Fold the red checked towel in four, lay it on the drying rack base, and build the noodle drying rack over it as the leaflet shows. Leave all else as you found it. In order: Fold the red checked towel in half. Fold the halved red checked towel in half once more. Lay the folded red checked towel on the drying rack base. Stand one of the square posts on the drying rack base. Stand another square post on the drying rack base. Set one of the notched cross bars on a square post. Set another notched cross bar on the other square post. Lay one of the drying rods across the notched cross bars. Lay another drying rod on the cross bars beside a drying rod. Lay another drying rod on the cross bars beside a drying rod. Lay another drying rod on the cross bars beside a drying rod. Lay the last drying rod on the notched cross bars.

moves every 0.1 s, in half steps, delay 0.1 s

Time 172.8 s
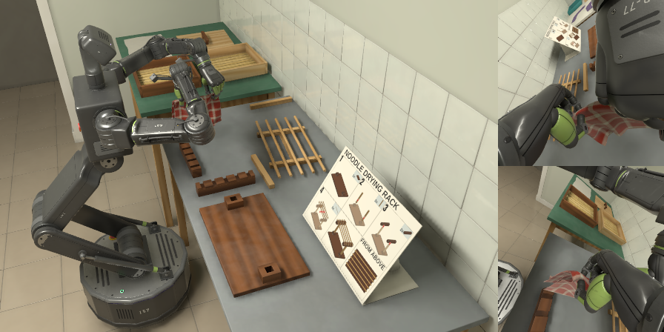C536 R422742689500600499492501600000t517539606i519555607m507545563r490542556l478542551e450715597 L452743700500600500435500576000t518462605i519447607m507455563r490457556l478458551e387712771

hold
hold
L499498497
L499498496
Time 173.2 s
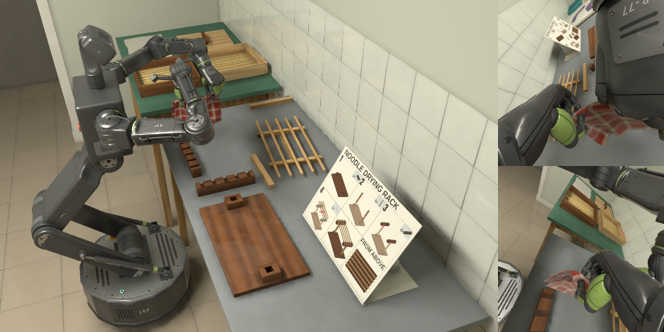C536 R422742689500600499492501600000t517539606i519555607m507545563r490542556l478542551e450715597 L452743700500600500435500576000t518462605i519447607m507455563r490457556l478458551e387712771

hold
hold
hold
hold
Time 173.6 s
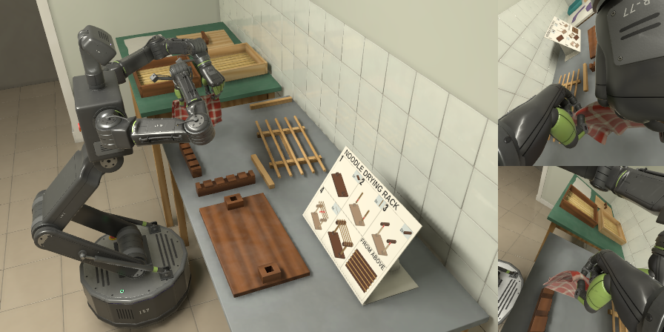C536 R422742689500600499492501600000t517539606i519555607m507545563r490542556l478542551e450715597 L452743700500600500435500576000t518462605i519447607m507455563r490457556l478458551e387712771

B500499500
B500494500
B500486500
B500478500
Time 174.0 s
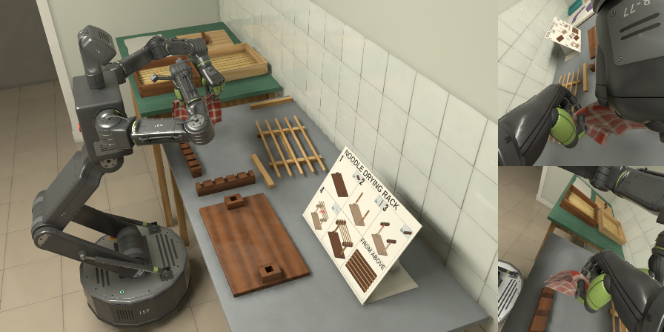C536 R422742688500600499492501600000t517539606i519555607m507545563r490542556l478542551e450715596 L452743699500600500435500576000t518462605i519447607m507455563r490457556l478458551e388712770

B500471500
B500464500
B500458500
B500453501
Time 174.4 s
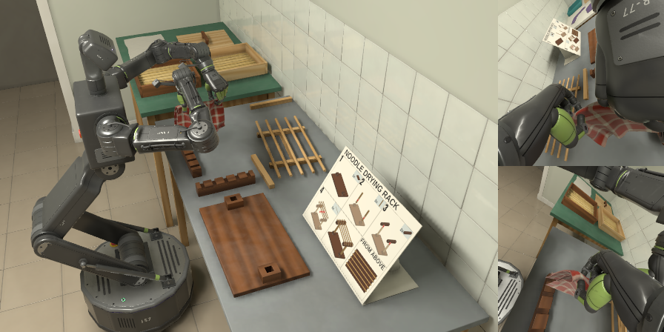C536 R427742674500600499492501600000t517539606i519555607m507545563r490542556l478542551e454715585 L457743685500600500435500576000t518462605i519447607m507455563r490457556l478458551e392712759

B500448501
B500443500
B500439500
B500436500
